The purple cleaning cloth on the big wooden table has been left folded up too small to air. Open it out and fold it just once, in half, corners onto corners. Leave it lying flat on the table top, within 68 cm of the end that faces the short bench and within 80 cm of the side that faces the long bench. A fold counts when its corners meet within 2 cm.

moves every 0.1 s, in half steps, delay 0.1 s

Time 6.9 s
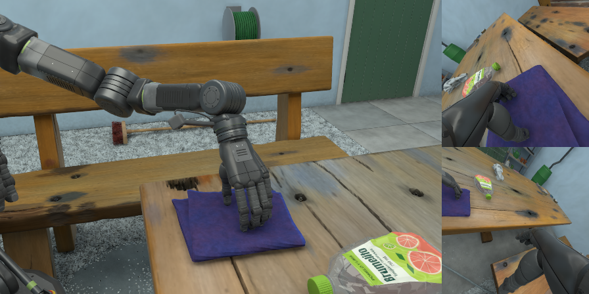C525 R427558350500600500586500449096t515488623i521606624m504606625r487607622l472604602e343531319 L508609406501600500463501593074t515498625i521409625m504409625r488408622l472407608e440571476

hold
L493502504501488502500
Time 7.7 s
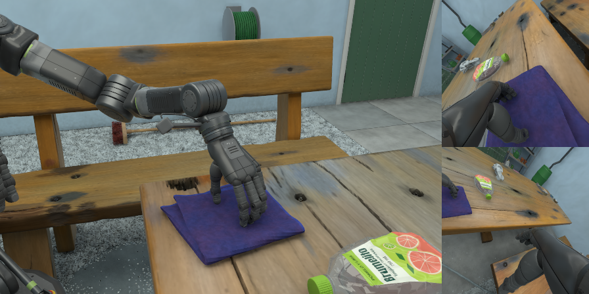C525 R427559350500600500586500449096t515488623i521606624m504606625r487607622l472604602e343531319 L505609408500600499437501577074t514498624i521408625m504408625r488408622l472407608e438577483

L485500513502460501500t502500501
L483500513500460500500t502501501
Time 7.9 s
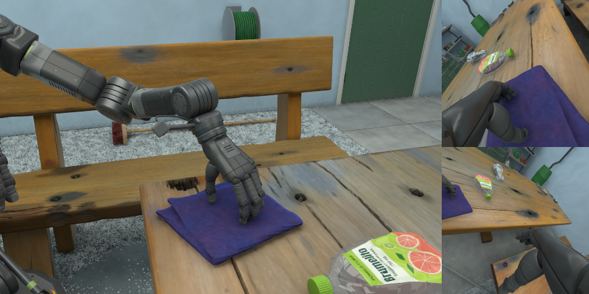C525 R427559350500600500586500449096t515488623i521606624m504606625r487607622l472604602e343531319 L504609410500600500427500568074t514497624i521408625m504408625r488408622l472407608e438579484

L483500513500462500500e495510510
L485500513500462500500
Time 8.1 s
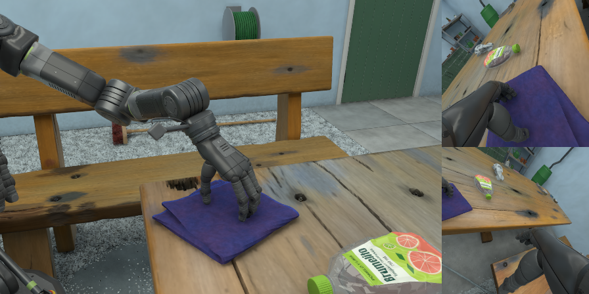C525 R427559350500600500586500449096t515488623i521606624m504606625r487607622l472604602e343531319 L502609411500600499418500557074t515497625i521408625m504408625r488408622l472407608e437581485

L485500513500462500500
L484500511501462502500
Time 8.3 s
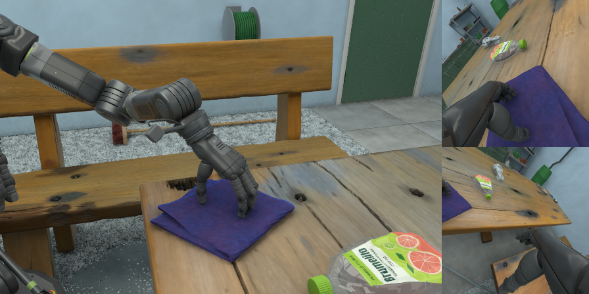C525 R427558350500600500586500449096t515488623i521606624m504606625r487607622l472604602e343531319 L501609412500600499411501546074t515497625i521408625m504408625r488408622l472407608e436582487

L484500511502462501500
L484500511502460501500t500501500
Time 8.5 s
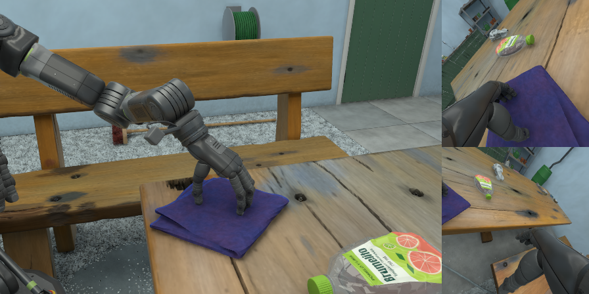C525 R427559350500600500586500449096t515488623i521606624m504606625r487607622l472604602e343531319 L500609413500600499406500533074t515497625i521408625m504408625r488408622l472407608e436583486

L484500511500460500500m499501501
L484500511500462500500
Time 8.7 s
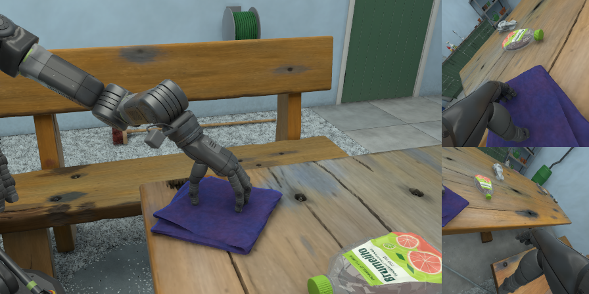C525 R427559350500600500586500449096t515488623i521606624m504606625r487607622l472604602e343531319 L498609414500600500402500519074t515498625i521408625m504408625r488408622l472407608e435584485

L484500511500462500500
L484500511502462501500
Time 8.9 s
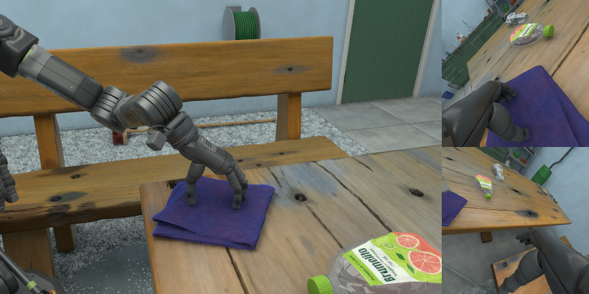C525 R427559350500600500586500449096t515488623i521606624m504606625r487607622l472604602e343531319 L497609415500600500400500506074t515498625i521409625m504409626r488408622l472407608e434585483

L482500511501462502500i501501500
L482500511500462500500m500501499
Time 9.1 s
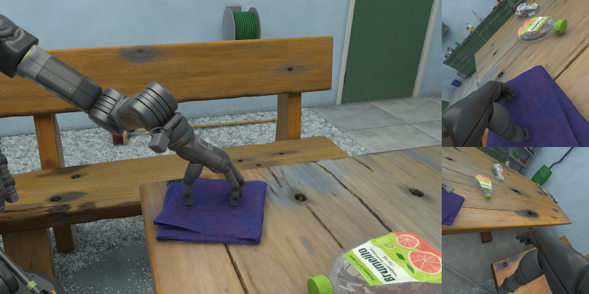C525 R427559350500600500586500449096t515488623i521606624m504606625r487607622l472604602e343531319 L495609416500600500400500493074t515498625i521409625m504409626r488408622l472407608e434586481

L485500513500462500500t500501499
L484500511502464501500
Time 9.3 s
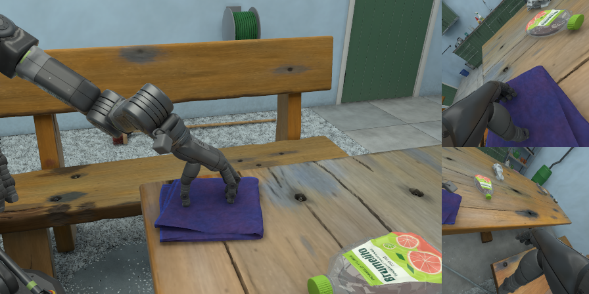C525 R427559350500600500586500449096t515488623i521606624m504606625r487607622l472604602e343531319 L494609417501600500402500479074t515498625i522409625m504409625r488408622l472407608e433586479

L486496510501466502500
L492482507500478500500i499500500e506488486
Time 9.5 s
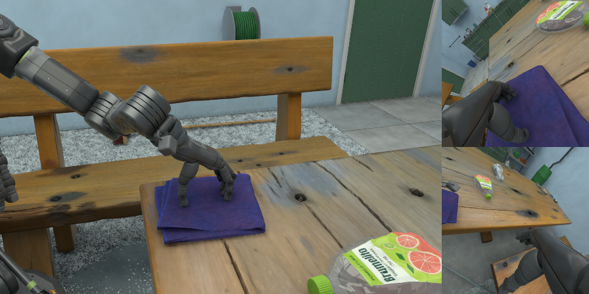C525 R427559350500600500586500449096t515488623i521606624m504606625r487607622l472604602e343531319 L493609418500600500406500467074t515498624i522409625m504409625r488408622l472407608e432586477

L497468503
L499472502
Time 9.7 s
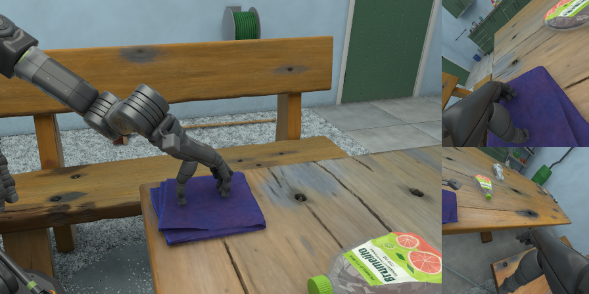C525 R427559350500600500586500449096t515488623i521606624m504606625r487607622l472604602e343531319 L492607419500600500408500461074t515498624i521409625m504409625r488408622l472407608e433586475

Lt500499500m500499500
hold
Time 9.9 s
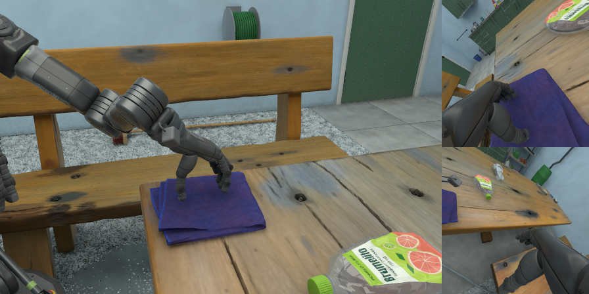C525 R427559350500600500586500449096t515488623i521606624m504606625r487607622l472604602e343531319 L492605419500600500408500461074t515499624i521409625m504409625r488408622l472407608e433584475

hold
L490494503t500492500i500506500m500506500r500506500l500510502
L483492505t500487500i500512500m500512500r500511500l500515502
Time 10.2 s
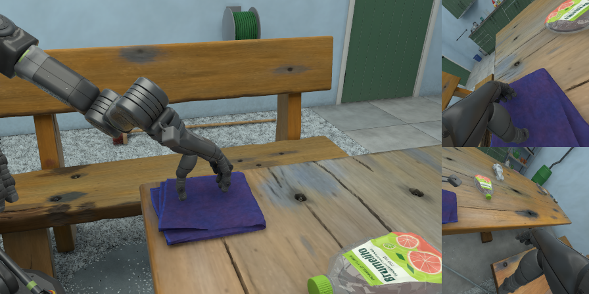C525 R427559350500600500586500449096t515488623i521606624m504606625r487607622l472604602e343531319 L492605419500600500408500461073t515497624i521409625m504409625r488408622l472407608e433584475

L478490509t500486500i500512500m500512500r500512500l500515501
L476492509t500488500i500512500m500512500r500512500l500511500
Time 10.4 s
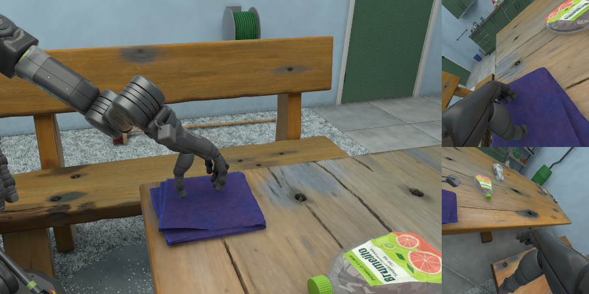C525 R427559350500600500586500449096t515488623i521606624m504606625r487607622l472604602e343531319 L490604420500600500408500461056t515488624i521418625m504417625r488416622l472419610e433585476

L476492509t500490500i500511500m500512500r500512500l500503500
L477494507t500499500i500501500m500501500r500506500l501501500
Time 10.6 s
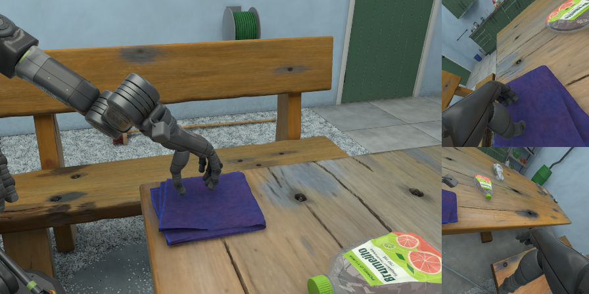C525 R427559350500600500586500449096t515488623i521606624m504606625r487607622l472604602e343531319 L487604421500600500408500461042t515481624i521425625m504424625r488423622l472425610e433586477

L477494507500506500500t501487498i500507499m500503499r500505500l501503500
L475496507502512499500t500499500i500503500m500503500
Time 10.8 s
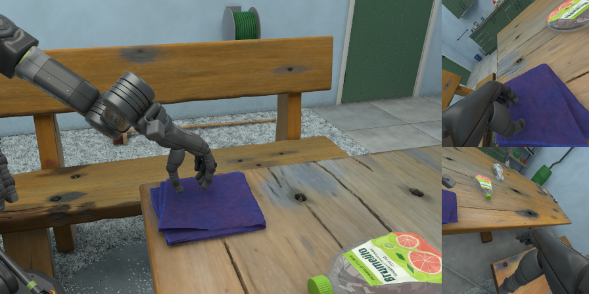C525 R427559350500600500586500449096t515488623i521606624m504606625r487607622l472604602e343531319 L485603421500600500408500461037t515479624i521427625m504427625r488428622l472425610e433587478

L475498507501520498500t500498501
L475498507501526496500t500498500i500502500m500501500r500501500
